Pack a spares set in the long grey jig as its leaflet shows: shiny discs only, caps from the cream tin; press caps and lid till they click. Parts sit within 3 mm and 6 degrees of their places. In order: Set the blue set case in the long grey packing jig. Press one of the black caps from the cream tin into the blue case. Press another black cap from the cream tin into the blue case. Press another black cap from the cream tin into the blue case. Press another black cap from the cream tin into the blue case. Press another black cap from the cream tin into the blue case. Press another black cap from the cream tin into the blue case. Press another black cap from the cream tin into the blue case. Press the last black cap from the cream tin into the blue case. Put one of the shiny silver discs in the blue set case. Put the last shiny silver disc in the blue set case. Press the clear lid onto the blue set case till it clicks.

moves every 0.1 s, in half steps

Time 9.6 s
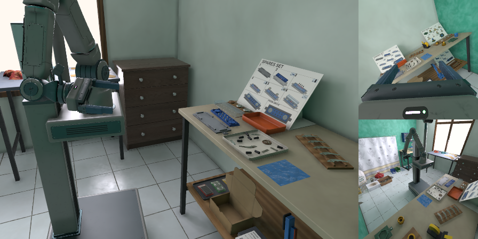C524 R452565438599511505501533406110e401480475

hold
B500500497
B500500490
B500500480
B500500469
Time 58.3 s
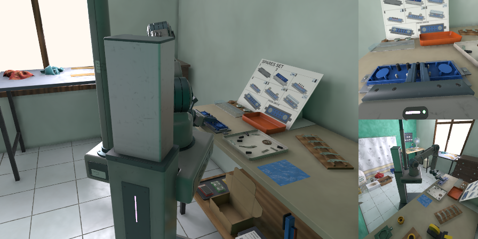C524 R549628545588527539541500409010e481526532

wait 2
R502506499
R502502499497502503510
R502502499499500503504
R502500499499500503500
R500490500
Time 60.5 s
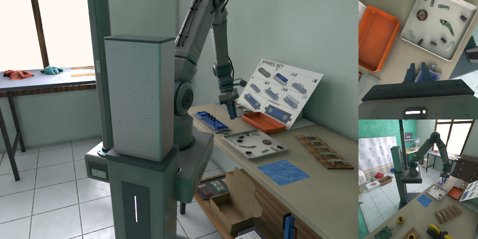C524 R568617524529594480442501419017e529488492

R539512455539560539500
R536514458542560534500
R534514457546560529500e576506395
R534516457546558522500e565512395
R526524466535542515500e558520416
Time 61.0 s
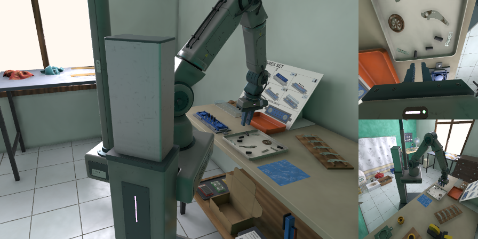C524 R580620512495598518405501468017e550489466

R514532480522524507500
R504524492510512503500
hold
hold
hold
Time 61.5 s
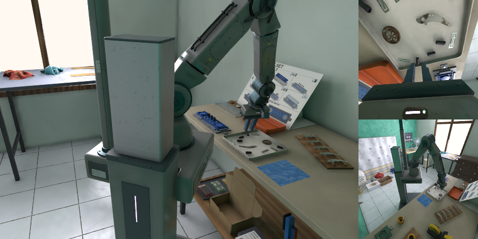C524 R582625509494596528402500479017e557492458

hold
R500516500
R502530499
R504532499
R499524498
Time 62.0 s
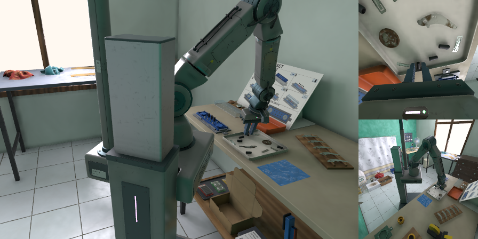C524 R582630509494596528402500479017e560496459

R498514501
R498506501500500500496
R500500500
R500498500500500500497
R500500500
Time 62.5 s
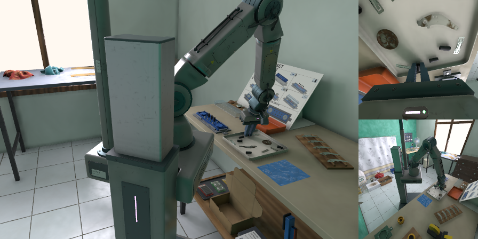C524 R582631509494596528402500479010e561497459

R500500500500500500497
hold
R500496500
R498478501
R489456504498496501500
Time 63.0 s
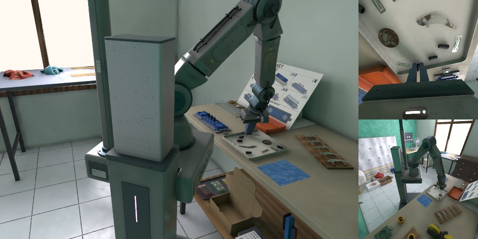C524 R582628509494596528402500479007e560496459

R465442514493484498500
R439436525488470496500
R423434533481460494500
R419438536475454490500
R433454538468450481500
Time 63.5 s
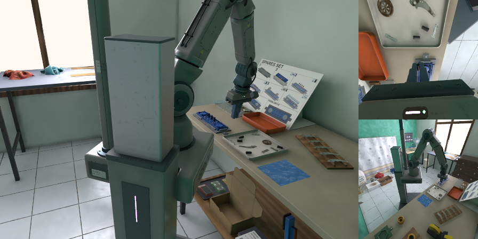C524 R564611517494599510415501448007e538482469

R447470535464446474500
R459486535461444467500
R469498534460442459500e437508575
R478508533464442451500
R486512532468442445500
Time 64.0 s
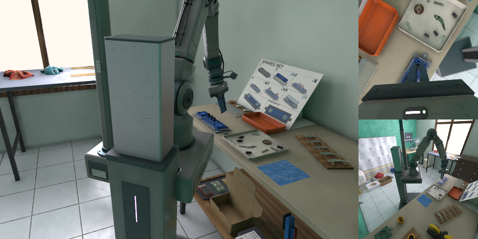C524 R555609526534592482453500412007e519482488

R490518531473442441500
R491522530480442437500
R492522532488442434500e410556588
R492522532494440434500e413572591
R493524530501442436500e416594595
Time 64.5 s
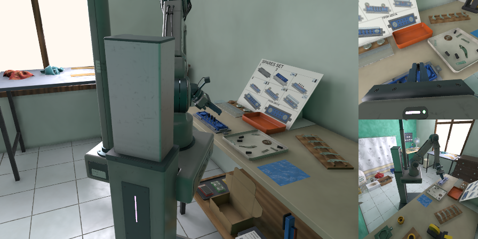C524 R553614535584554506507500400007e496495511

R493528528508446438500e422620599
R493532522510458454500
R497536510505476477500
R501528497
hold
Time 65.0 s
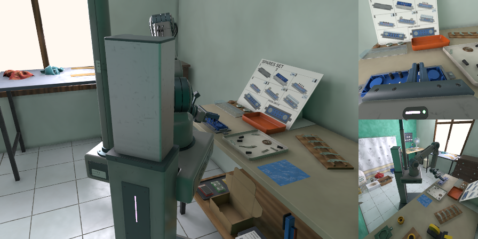C524 R551622539591529530532500405007e483518528

hold
hold
R502500499
hold
R500500500502500499500
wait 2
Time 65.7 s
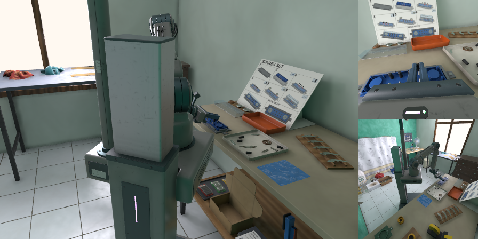C524 R552622539591528530532500405007e483518528

R500502500
R500508500
R501514502
R503518501
R502518499
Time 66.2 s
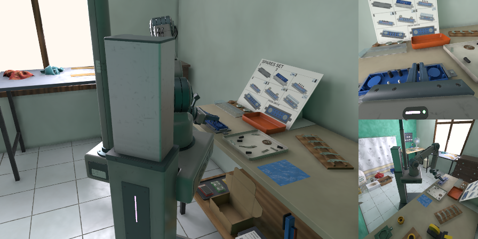C524 R552624539591528530531500405007e483521530

R500518500
R500522500
R502520499
R502520499
R503520501
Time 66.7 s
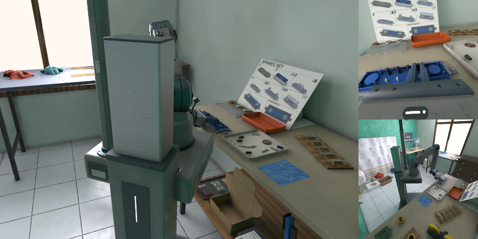C524 R552627539591527531532501405009e483525532

hold
hold
R501508502
R501504502498500505505
R502502499
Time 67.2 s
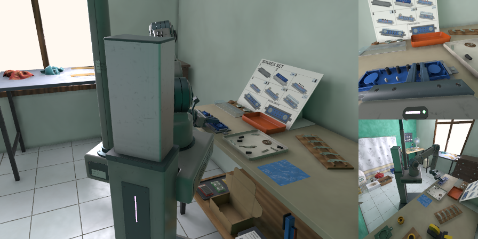C524 R552627539591527531532500405011e483525531

hold
R500500500
R498498501
R498488501
R500478500
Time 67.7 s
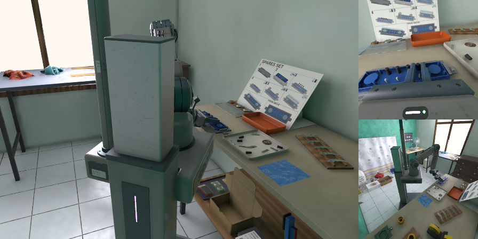C524 R552626539591529530532500405014e483523531

R500470500
R501468497499500503500
R506472487498504511500
R512478475498508526500
R522484454500510549500
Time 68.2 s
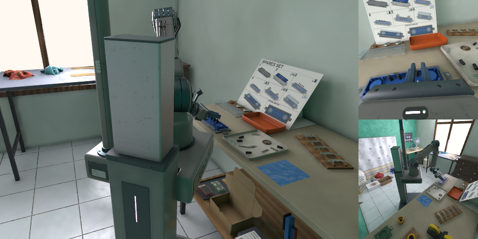C524 R553619537589538527529502404014e488510523

R528488435500512568503
R533490425501514576500
R533492425500512578500
R530498428496506573500
R527502431492502568500
